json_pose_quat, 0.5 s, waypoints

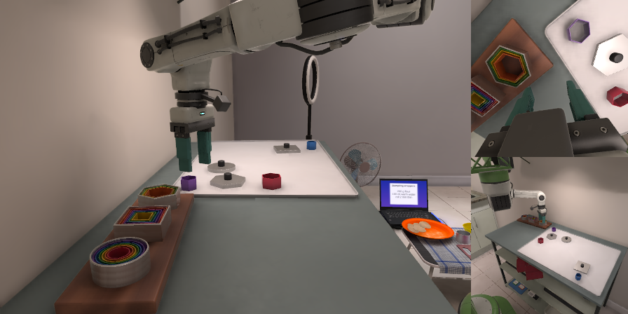R 742 173 102, 0 0 -100, -23 -97 0, 60. Base. Camera 446 818 289, 29 -92 -25, -96 -29 -3
{"arm": {"position": [0.742, 0.173, 0.102], "rotation": [0.002, -0.993, 0.114, -0.001], "gripper": 0.060}, "base": [0.000, 0.000, 0.000]}

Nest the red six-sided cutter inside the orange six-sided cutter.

{"arm": {"position": [0.618, 0.040, 0.090], "rotation": [-0.001, -0.994, 0.105, -0.001]}}
